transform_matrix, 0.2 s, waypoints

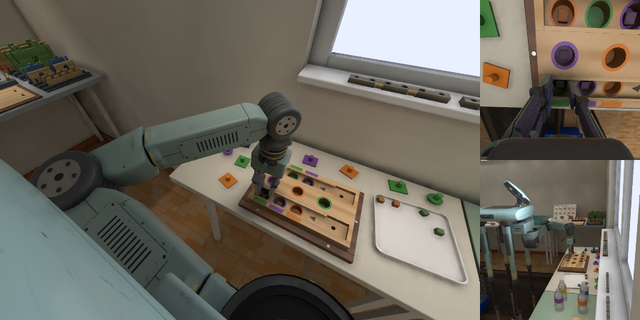R 533 152 57, 1 0 -100, 7 -100 0, 25. Base. Camera 223 43 514, 58 37 -73, 54 -84 0
matrix: 0.997 0.072 0.007 0.533 0.072 -0.997 0.001 0.152 0.007 0.000 -1.000 0.057; gripper: 0.025
base: 0.000 0.000 0.000

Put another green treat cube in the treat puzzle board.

matrix: 0.997 0.072 0.008 0.538 0.072 -0.997 0.002 0.137 0.008 -0.002 -1.000 0.071
